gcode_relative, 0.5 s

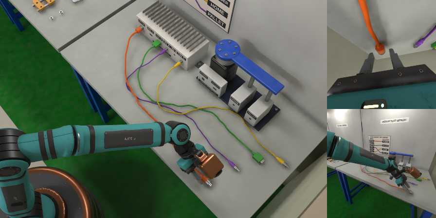R 728 -393 36, 8 -70 -71, 99 12 0, 44. Camera 430 -598 1261, 25 39 -89, 80 -59 -3

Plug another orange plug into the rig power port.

G91 G1 X0.4 Y-1.2 Z-10.6
